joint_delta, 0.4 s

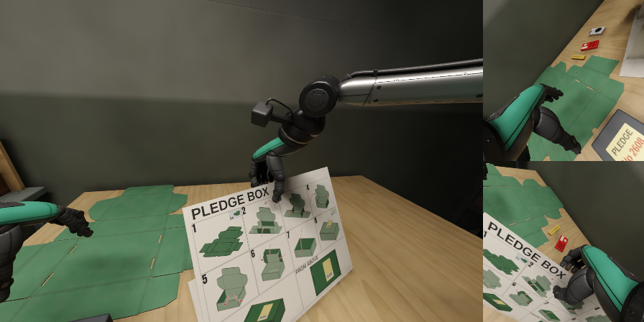R joints -12 136 44 111 118 -59 29, 500 -149 248, -16 -5 -99, 92 36 -17, 42, tips 15 19 124, 21 75 125, 4 76 125, -12 76 122, -28 78 109. L joints 105 87 -74 131 85 -69 27, 462 256 173, 0 0 -100, -94 34 0, 96, tips 15 12 123, 21 -106 124, 4 -106 125, -13 -107 122, -28 -104 102. Torso joints 156. Base. Head -12 9. Camera 205 -19 452, 90 -20 -38, -20 -98 5

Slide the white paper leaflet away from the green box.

R500500500500500500500485t500509501i500491500m500491501r500491500l500491500 B500500500
